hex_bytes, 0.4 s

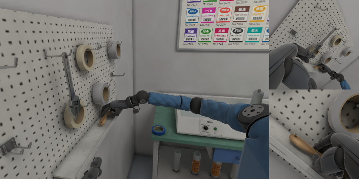R -138 442 774, -41 91 11, -90 -42 14, 17, tips 20 63 112, 28 95 126, 6 98 125, -12 33 67. L -15 220 182, 39 13 91, 92 3 -40, 96, tips 17 13 122, 29 -106 123, 6 -107 125, -18 -107 121. Camera 762, 0 33 94, 100 1 0

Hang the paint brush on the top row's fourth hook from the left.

7FE76D70975D7F5802FAB800800800800800800800800800800800800801804801800800800000800800800800800800800800800800800800
